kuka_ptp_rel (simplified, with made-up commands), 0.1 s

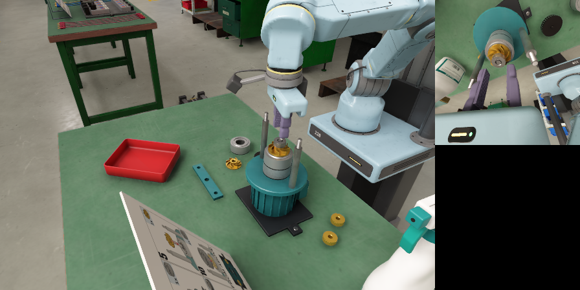R joints -58 46 -71 77 10 104 155, 574 209 1048, -1 0 -100, -30 -96 0, 31. Torso joints 452. Camera 901 626 1364, -33 -74 -58, -90 43 -2

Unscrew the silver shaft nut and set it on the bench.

PTP_REL {A1 -0.18, A2 0.06, A3 -0.15, A4 0.25, A5 0.29, A6 -0.41, A7 0.27}
